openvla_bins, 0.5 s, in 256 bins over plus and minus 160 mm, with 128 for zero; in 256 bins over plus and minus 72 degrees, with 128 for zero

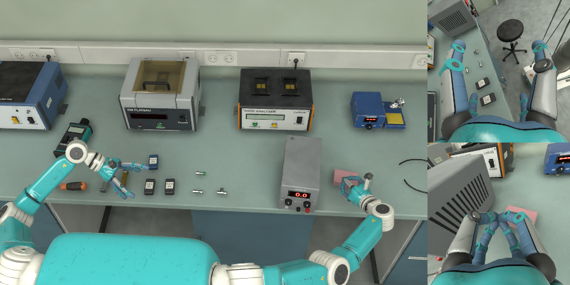R 473 137 1554, -30 -47 83, 64 55 54, 3, tips 0 -9 120, 6 0 120, 0 7 120, -6 0 120. L -265 133 1458, 82 49 30, 2 50 -87, 126, tips 0 73 123, 73 0 123, 0 -73 123, -73 0 123. Camera 1396, -5 -64 -76

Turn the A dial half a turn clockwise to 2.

120 119 169 122 126 153 26 128 128 129 132 128 129 128 132 129 124 128 129 128 128 128 128 128 128 255 128 128 128 128 128 128 128 128 128 128 128 128
